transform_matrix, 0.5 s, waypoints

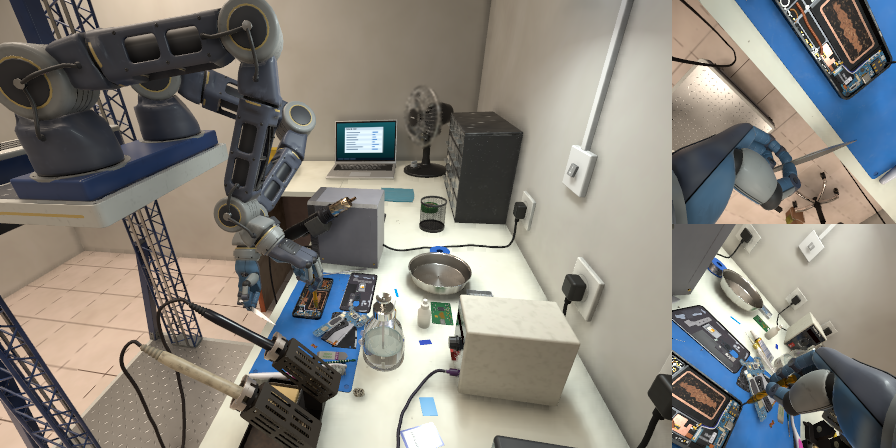R 624 -100 94, 20 -3 -98, 97 -15 20, 0, tips 20 36 102, 20 49 106, 4 41 103, -9 32 50. L 467 -118 23, 15 -94 -31, 10 -30 95, 0, tips 15 -31 90, 16 -42 92, 6 -37 58, -8 -35 50. Camera 813 -630 516, -21 87 -45, 98 20 -6
right matrix: 0.151 0.968 0.201 0.624 0.988 -0.148 -0.031 -0.100 -0.001 0.203 -0.979 0.094; gripper: 0.000; thumb: 0.020 0.036 0.102; index: 0.020 0.049 0.106; middle: 0.004 0.041 0.103; ring: -0.009 0.032 0.050
left matrix: 0.984 0.103 0.147 0.467 0.172 -0.301 -0.938 -0.118 -0.052 0.948 -0.313 0.023; gripper: 0.000; thumb: 0.015 -0.031 0.090; index: 0.016 -0.042 0.092; middle: 0.006 -0.037 0.058; ring: -0.008 -0.035 0.050

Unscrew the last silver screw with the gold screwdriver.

right matrix: 0.834 0.540 0.115 0.627 0.552 -0.815 -0.176 -0.097 -0.001 0.210 -0.978 0.093; thumb: 0.016 0.041 0.100; index: 0.019 0.041 0.103; middle: 0.005 0.041 0.103
left matrix: 0.984 0.103 0.148 0.467 0.172 -0.301 -0.938 -0.118 -0.052 0.948 -0.313 0.023; thumb: 0.016 -0.034 0.089; index: 0.017 -0.039 0.090
